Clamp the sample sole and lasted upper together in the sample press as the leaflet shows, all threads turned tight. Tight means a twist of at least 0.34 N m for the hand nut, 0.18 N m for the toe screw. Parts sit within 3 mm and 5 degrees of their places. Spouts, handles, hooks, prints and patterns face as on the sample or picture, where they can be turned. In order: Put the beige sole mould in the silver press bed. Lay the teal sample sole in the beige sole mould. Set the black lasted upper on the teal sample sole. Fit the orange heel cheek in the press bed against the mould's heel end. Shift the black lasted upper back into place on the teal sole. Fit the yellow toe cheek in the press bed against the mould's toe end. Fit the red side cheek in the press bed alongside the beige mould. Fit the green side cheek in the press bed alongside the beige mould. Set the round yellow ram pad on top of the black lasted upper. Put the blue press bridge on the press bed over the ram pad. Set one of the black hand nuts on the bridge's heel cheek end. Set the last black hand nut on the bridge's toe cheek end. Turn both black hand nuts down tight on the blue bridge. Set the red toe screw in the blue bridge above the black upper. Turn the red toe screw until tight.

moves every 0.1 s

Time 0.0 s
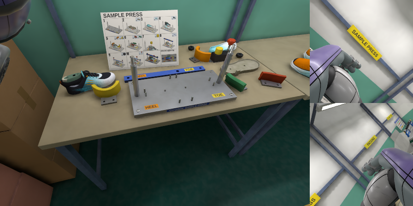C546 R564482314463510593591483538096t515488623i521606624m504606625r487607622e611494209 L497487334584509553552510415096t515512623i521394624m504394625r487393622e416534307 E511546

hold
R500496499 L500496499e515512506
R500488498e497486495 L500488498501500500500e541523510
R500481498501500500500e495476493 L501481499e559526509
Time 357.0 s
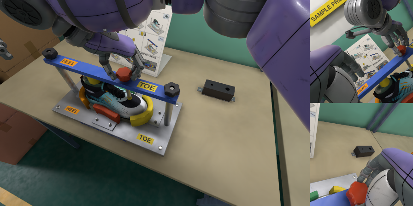C554 R475570327500600501594500534042t512517624i521574626m503573626r487567622e523514302 L419547304519594528446534423055t515488625i521418626m504418625r487418622e373539209 E500554

Rt501500500i499503500m500503500r500503500
Rt501499500i500504500m500504500r500504500
Rt503494500i500507500m500508500r500512500
Ri500504500m500505500
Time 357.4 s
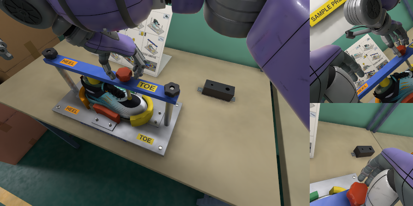C554 R475570327500600501594500534052t513513625i521580626m503579626r487576622e523514302 L419547304519594528446534423055t515488625i521418626m504418625r487418622e373539209 E500554

Rt503497500i500501500m501502500
Rt501501500
R500501499500492500500e503496501
R500501500500480500500t500502500
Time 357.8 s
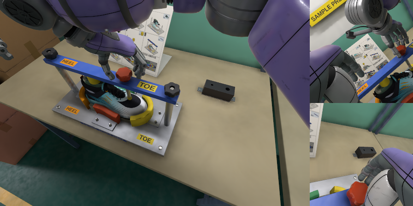C554 R475571327500600501591500541052t515513624i521580626m504580626r487580622e523514302 L419547304519594528446534423055t515488625i521418626m504418625r487418622e373539209 E500554

R500500500500467500500
R501500500500457499500
R500499500500451499500
R500500500500449500500
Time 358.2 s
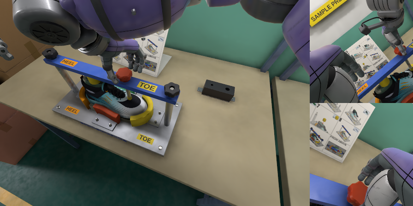C554 R475571327500600501551499586052t515513624i521580626m504580626r487580622e534510304 L419547304519594528446534423055t515488625i521418626m504418625r487418622e373539209 E500554

R500500500499448500500
R501500500499450500500
R500500500500450500500
R500500500500448500500
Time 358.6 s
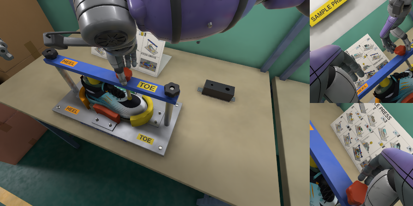C554 R475571327501600501481499598052t515513624i521580626m504580626r487580622e552511304 L419547304519594528446534423055t515488625i521418626m504418625r487418622e373539209 E500554

R500500500500448500500
R501500500499449500500
R501500500499451500500
R500500501499452501500
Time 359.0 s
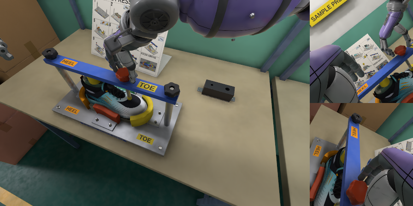C554 R475571326501600501422500562052t515513624i521580626m504580626r487580622e567516302 L419547304519594528446534423055t515488625i521418626m504418625r487418622e373539209 E500554

R500500502499452501500
R500500502500453500500
R500500501500455500500
R499500500500461500500
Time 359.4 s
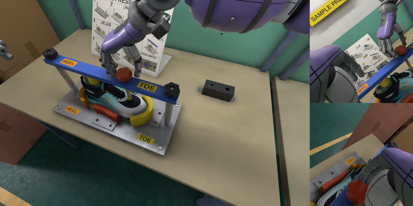C554 R475571327500600500400500503052t515513624i521580626m504580626r487580622e569525303 L419547304519594528446534423055t515488625i521418626m504418625r487418622e373539209 E500554

R500500500500469500500e487512505
R500500500500482500500
R500500500
hold
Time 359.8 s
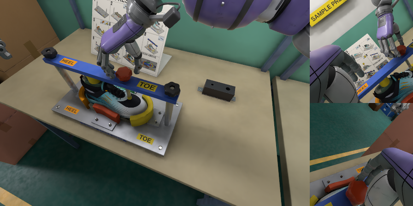C554 R475570327500600500402500481052t515513624i521580626m504580626r487580622e565527304 L419546304519594528446534423055t515488625i521418626m504418625r487418622e373539209 E500554

hold
R500501500t500504500i500496500m500496500r500496500
R500502499500503500500t500509500i500490500m500490500r500490500
R500501499500513500500t500512500i500488500m500488500r500488500
R501500500500524500500t500511500i500497500m500489500r500489499
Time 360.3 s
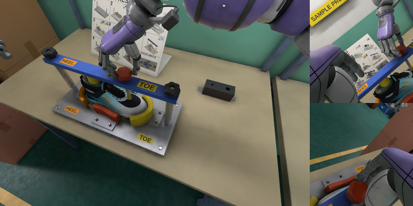C554 R475570326500600500401500488040t515518625i521575626m504573626r487571622e566526304 L419546304519594528446534423055t515488625i521418626m504418625r487418622e373539209 E500554

R501501500500535500500t501508498i500494498m500498498r500497499
R501501500500541500500t503524493i499485496m500494497
R501501500500545500500t504538486i499475493m500489495
R501500500500546500500t505541484i499474492m500487495e496485499
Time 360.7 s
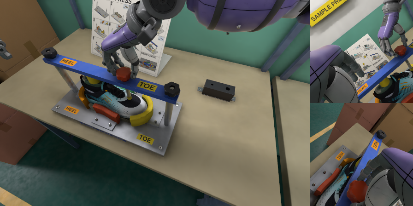C554 R475570326500600500409500540038t515521624i521574626m504573625r487568621e570518302 L419546304519594528446534423055t515488625i521418626m504418625r487418622e373539209 E500554

R500500500500547500500t504541483i499471491m501485495r500498500
R500500500500550500500
R499499501500551500500
R499499501500552500500
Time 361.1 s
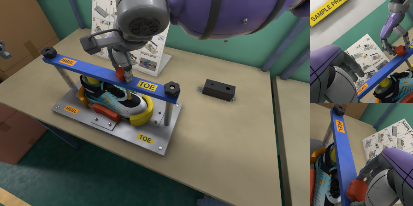C554 R475570326501600500454501589037t515521624i523574626m504573625r487566621e562514303 L419546304519594528446534423055t515488625i521418626m504418625r487418622e373538209 E500554

R499500501500553501500e455490505
R500500501501553500500e451488502
R500499501500551500500t506542483e451489499
R500499501500552499500
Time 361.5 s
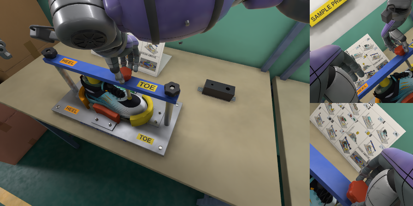C554 R475570326500600500525500597037t514521624i523573626m504572625r487566621e544511305 L419546304519594528446534423055t515488625i521418626m504418625r487418622e373538209 E500554

R500499501500552500500e454500496
R500499501500553500500
R501499501500549500500t508543482e465508496
R501499501500541500500e473507496
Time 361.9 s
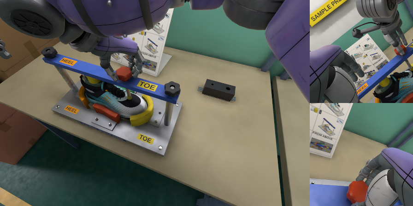C554 R475570326500600500582500557037t513521624i523573626m504572625r487566621e527513303 L419546304519594528446534423055t515488625i521418626m504418625r487418622e373538209 E500554

R501499501500529500500e481501496
R501499501500515500500
hold
hold
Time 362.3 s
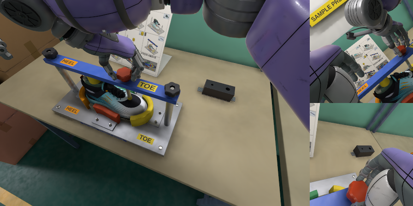C554 R475571326500600501594499534037t514521624i523573626m504572625r487566621e522514302 L419547304519594528446534423055t515488625i521418626m504418625r487418622e373539209 E500554

Rt507535489i497478494m500489497
Rt503514497i499491498m500496499
Rt499500500i501500500m500501500
Rt499499500i501501500r500502500
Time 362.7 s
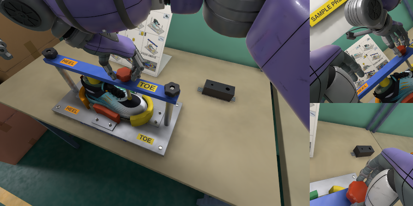C554 R475571326500600501594499534040t515518624i523573626m504573626r487566621e522514302 L419547304519594528446534423055t515488625i521418626m504418625r487418622e373539209 E500554

Rt499499500i500502500m500502500r500503500
Ri500503500m500503500r500503500
Rt501497499i500505500m500505500r500506500
Rt501494499i499506500m500507500r500511500
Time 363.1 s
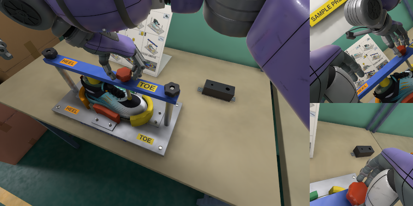C554 R475570326500600501594499534046t514516624i523577626m504576626r487570621e522514302 L419547304519594528446534423055t515488625i521418626m504418625r487418622e373539209 E500554

Ri499503500m500504500
Rt501499501i499501500
R499501500499498500500i499500500
R500501500499488500500
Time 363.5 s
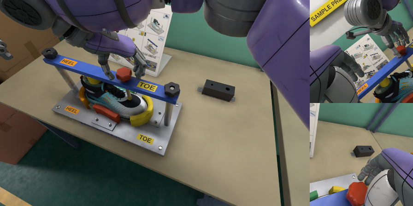C554 R475571326500600500594500535053t515512625i522580626m504580626r487580621e522514302 L419547304519594528446534423055t515488625i521418626m504418625r487418622e373539209 E500554

R500500500500474500500t500502500
R500499500500460500500r500501500
R500499500500449500500
R501500500500444500500
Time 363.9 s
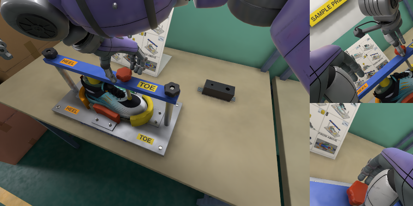C554 R475571327500600500565500576052t515514625i521580626m504580626r487580621e532511303 L419547304519594528446534423055t515488625i521418626m504418625r487418622e373539209 E500554

R501500500500444500500
R500500500499443500500
R500500500499443500500
R500500500499442500500
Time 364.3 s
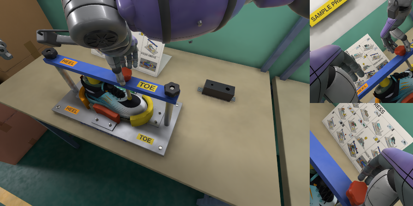C554 R475571326501600500491500600051t515514625i521580626m504580626r487580621e552511304 L419547304519594528446534423055t515488625i521418626m504418625r487418622e373539209 E500554

R501500500500443501500e549513494
R500500500500446501500
R500500500499449501500
R500500501499452500500
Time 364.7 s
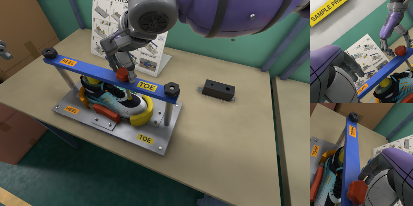C554 R475571326501600501424500565051t515514625i521580626m504580626r487580621e568516302 L419547304519594528446534423055t515488625i521418626m504418625r487418622e373539209 E500554

R500500502499453501500
R500500502499456501500
R500500501500460500500
R500500500500466500500
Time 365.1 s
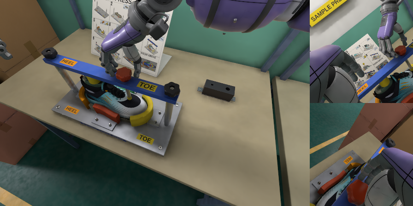C554 R475570326500600500400500509051t515514625i521580626m504580626r487580621e569524303 L419547304519594528446534423055t515488625i521418626m504418625r487418622e373539209 E500554

R499501500500480500500
R500501500500492500500
R500500500
R500500500500500500500
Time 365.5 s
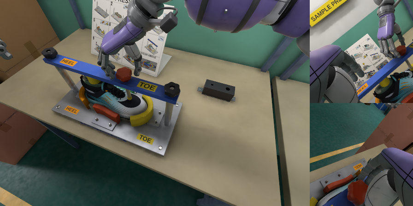C554 R475570326500600500400500491051t515514625i521580626m504580626r487580621e567527304 L419547304519594528446534423055t515488625i521418626m504418625r487418622e373539209 E500554

R500500500
Rt500503500i500496500m500496500r500497500e500496500
Rt500509500i500491500m500491500r500491500
R500500501500502500500t500512500i500488500m500488500r500488500
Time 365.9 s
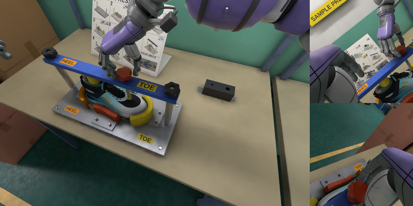C554 R475570326500600500400500491041t515519625i521575626m504574626r487575621e567526304 L419547304519594528446534423055t515488625i521418626m504418625r487418622e373539209 E500554

R500500501500514500500t500511500i500494500m500488500r500488500
R501500501500527500500t500509498i499494498m500498498r501496500
R501500501500538500500t502526493i499485496m500495497
R501501500500543500500t504540484i499476493m501489495
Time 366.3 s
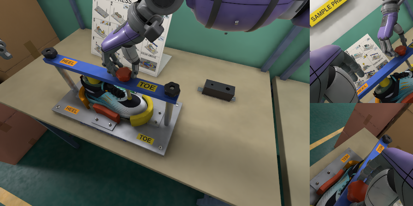C554 R475570326500600500404501530038t516521625i522574626m504573625r488568621e570521302 L419547304519594528446534423055t515488625i521418626m504418625r487418622e373539209 E500554

R500500500500547500500t504542483i499474492m501487496
R500500501500549500500t504542482i498471491m500485495r500499500
R499499501500551500500t504541483r500498500
R499499501500555500500
